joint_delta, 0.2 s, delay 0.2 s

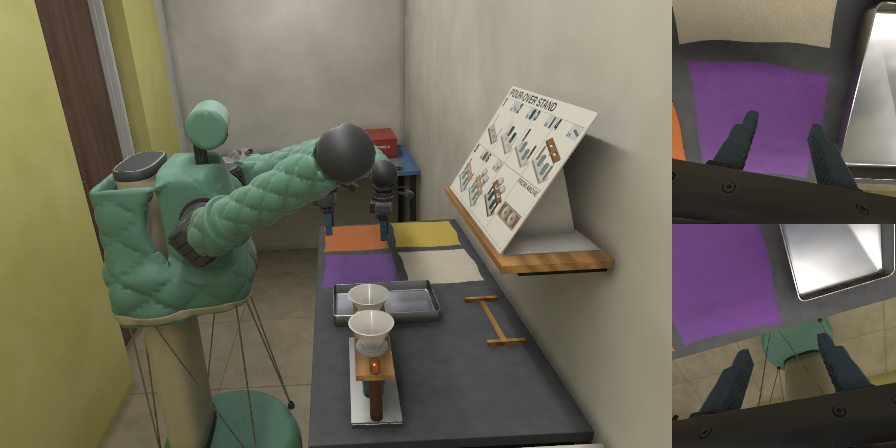R joints 127 34 -106 140 115 -72 104, 433 -41 1047, 0 -1 -100, -11 -99 1, 66. L joints 98 35 -91 121 -83 90 -108, 616 31 979, 0 0 -100, -23 -97 0, 51. Torso joints 579. Base. Camera 399 -1449 1626, 4 93 -38, 100 -6 -6

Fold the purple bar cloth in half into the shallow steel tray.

R457401479475435554574489 L477519482491468485500497 B500500500
